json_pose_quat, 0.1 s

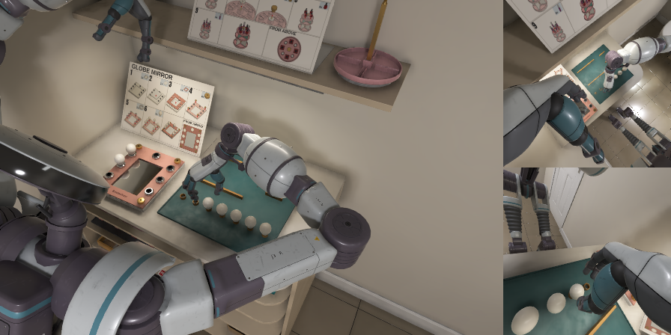R 583 -54 97, 1 0 -100, -59 81 0, 54, tips 21 21 153, 34 95 155, 9 95 154. L 574 153 587, -68 0 -74, -71 27 65, 119, tips 21 14 152, 30 -130 154, 6 -130 154. Base. Camera -89 -512 1017, 65 28 -70, 42 -91 3
{"right": {"position": [0.583, -0.054, 0.097], "rotation": [0.006, -0.309, 0.951, 0.000], "gripper": 0.054, "thumb": [0.021, 0.021, 0.153], "index": [0.034, 0.095, 0.155], "middle": [0.009, 0.095, 0.154]}, "left": {"position": [0.574, 0.153, 0.587], "rotation": [0.290, 0.563, -0.743, -0.217], "gripper": 0.119, "thumb": [0.021, 0.014, 0.152], "index": [0.030, -0.130, 0.154], "middle": [0.006, -0.130, 0.154]}, "base": [0.000, 0.000, 0.000]}

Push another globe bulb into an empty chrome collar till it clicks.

{"right": {"position": [0.582, -0.062, 0.091], "rotation": [0.003, -0.310, 0.951, -0.002]}, "left": {"position": [0.574, 0.154, 0.588]}}
